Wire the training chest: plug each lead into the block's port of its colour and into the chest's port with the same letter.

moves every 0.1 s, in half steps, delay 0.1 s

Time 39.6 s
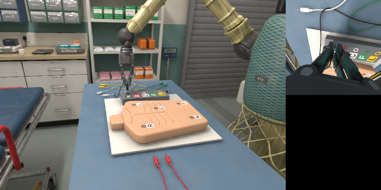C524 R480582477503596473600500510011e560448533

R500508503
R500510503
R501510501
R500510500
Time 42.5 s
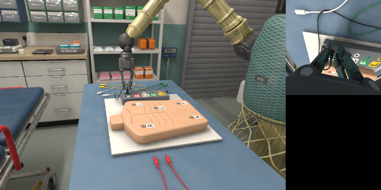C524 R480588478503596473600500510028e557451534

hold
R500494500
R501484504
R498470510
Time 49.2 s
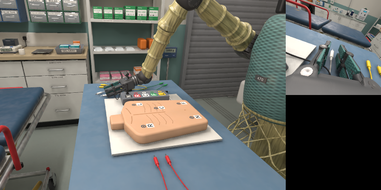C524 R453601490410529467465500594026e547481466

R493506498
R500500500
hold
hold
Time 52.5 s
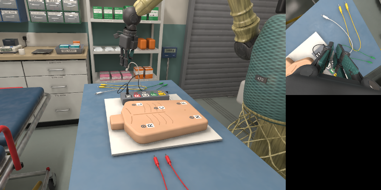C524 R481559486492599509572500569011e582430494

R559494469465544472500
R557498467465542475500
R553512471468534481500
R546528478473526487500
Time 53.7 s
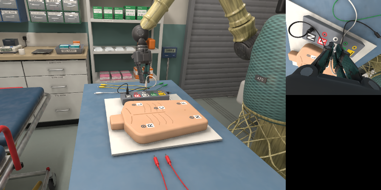C524 R503578476511596475593500537011e574433513

hold
R501500499
R501500499
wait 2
R500500503
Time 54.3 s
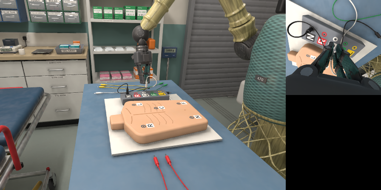C524 R503578476511596475593500537011e574433513

R498504504
R498506507
R497506508501500501500
R497506508
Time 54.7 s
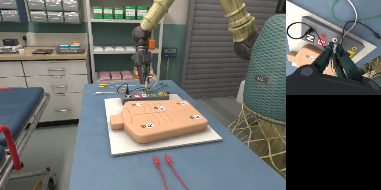C524 R503579477511596475593500537011e574434513

R498506507
R498506507
R497506508
R497506508
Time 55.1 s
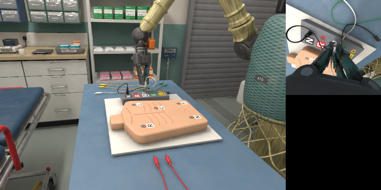C524 R502581479510596475593500537011e572434514

R497506506
R497506506
R498506507
R498508507
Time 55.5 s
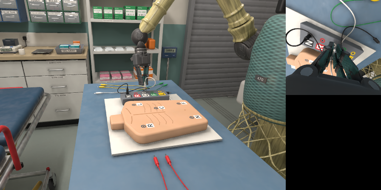C524 R501582481510596475593500537011e571435516

R498508507
R497510506
R500510503
R500510500
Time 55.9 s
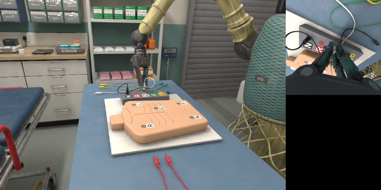C524 R501584482510596475593500537011e570437516

R500510500
R500510500
R500510500
R500508500
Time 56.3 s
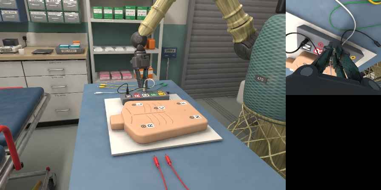C524 R501587482510596475593500537011e568438517

R500506500
hold
hold
hold
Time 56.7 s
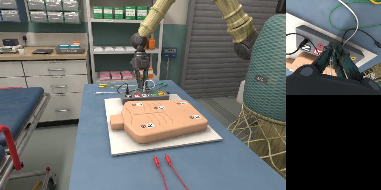C524 R501587482510596475593500537011e568438517

hold
hold
hold
hold
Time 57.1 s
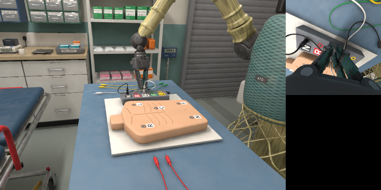C524 R501587482510596475593500537011e568438517

hold
hold
R500506500
R500510500
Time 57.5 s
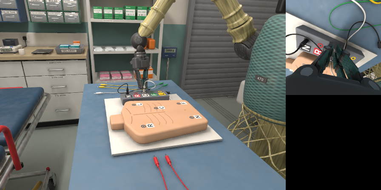C524 R501587482510596475593500537011e568438517

R500512500
R500516500e495506489
R500518500e493506487
R500518500e493506490
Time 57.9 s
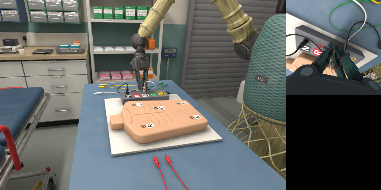C524 R501589482510596475593500537011e567439517

R500518500
R500522500
hold
hold
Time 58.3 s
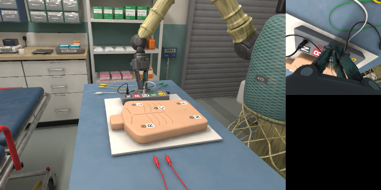C524 R501589482510596473593500537011e566440519

hold
R500510500
R501500501
R501498501
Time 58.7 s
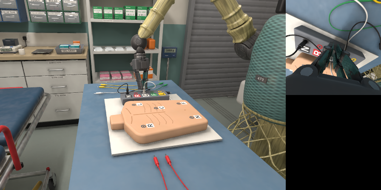C524 R501589482510596474593500537011e567439518

R501496501
hold
hold
R500500500
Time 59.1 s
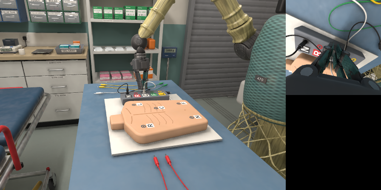C524 R501589482510596475593500537011e567439517

hold
hold
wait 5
R500500500500500500517
hold
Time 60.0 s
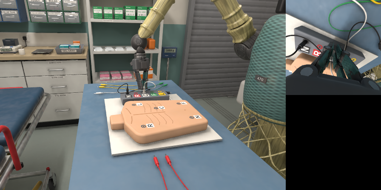C524 R501589482510596475593500537016e567439517

hold
hold
R501496499
R500486503
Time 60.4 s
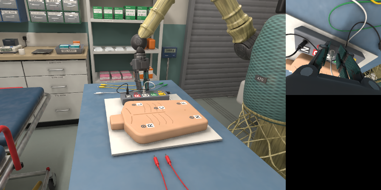C524 R501589482510596475593500537028e567439517

R497474508
R493456515503498503500
R485440520507494504500
R474430522514488506500e538470458
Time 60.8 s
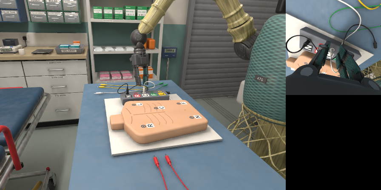C524 R499580486509597477592501539028e572434517

R461426520524482510500e540472429
R449430519534474518500e540478406
R442434517541468522500
R436440517543464528500
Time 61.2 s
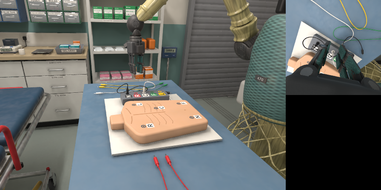C524 R488565490499600500583500555028e581430499

R436450514540460531507
R437466516535458533500
R440484516530456535517
R443504513528454535500
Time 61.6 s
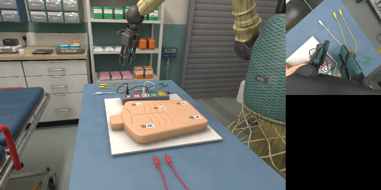C524 R475556493472594521563501578045e587429484

R446516510523452536510
R447522509519450537500
R447524512516450540510
R449526510513450540500
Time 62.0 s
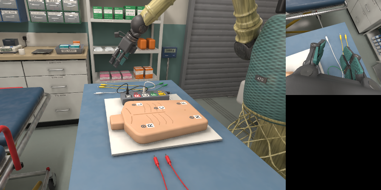C524 R463560496441579519531500595065e585434475

R449526507508450540510e461538474
R450526506503450541500e446542496
R453524509501452541508e435546513
R457522508498456535500e431544530
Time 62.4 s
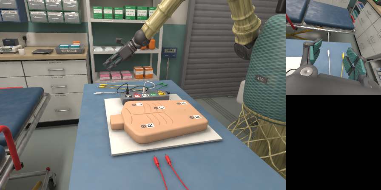C524 R452565497418557495495500600083e575442473

R463518505497462531500e435540543
R477514505495474521500
R490508504495486513500
R497502500498494507500
